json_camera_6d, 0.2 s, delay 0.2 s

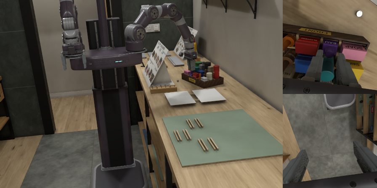R -354 -146 1606, 7 94 34, 99 -10 9, 94. L 368 -190 2205, 16 91 39, -42 -30 86, 30. Base. Camera 705, -7 -94 -34
{"right": {"position": [-0.354, -0.146, 1.606], "rotation": [-0.119, -0.333, 0.935, 0.991, -0.102, 0.090], "gripper": 0.094}, "left": {"position": [0.368, -0.190, 2.205], "rotation": [-0.893, 0.303, -0.332, -0.419, -0.296, 0.858], "gripper": 0.030}, "base": [0.000, 0.000, 0.000]}

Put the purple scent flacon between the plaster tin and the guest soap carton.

{"right": {"position": [-0.353, -0.147, 1.607], "rotation": [-0.119, -0.333, 0.936, 0.991, -0.102, 0.090], "gripper": 0.094}, "left": {"position": [0.365, -0.203, 2.195], "rotation": [-0.896, 0.284, -0.340, -0.419, -0.292, 0.860], "gripper": 0.070}, "base": [0.000, 0.000, 0.000]}
